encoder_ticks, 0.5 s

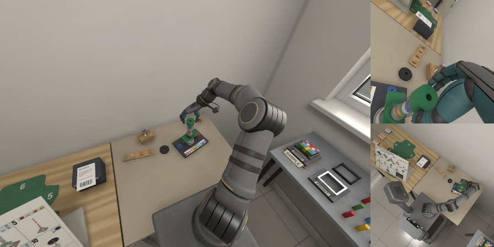R joints 59 43 44 85 11 66 -99, 487 -110 185, -1 4 -100, 32 95 3, 49, tips 12 8 104, 18 70 106, 4 70 106. Torso joints 578. Base. Camera 12 126 749, 62 -27 -74, -40 -92 0
2723,2539,2551,3014,2175,2801,922,49,12,8,104,18,70,106,4,70,106,578,0,0,2048

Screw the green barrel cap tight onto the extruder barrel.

2548,2719,2551,2696,1976,3181,643,50,13,8,105,18,71,105,4,70,106,578,0,0,2048
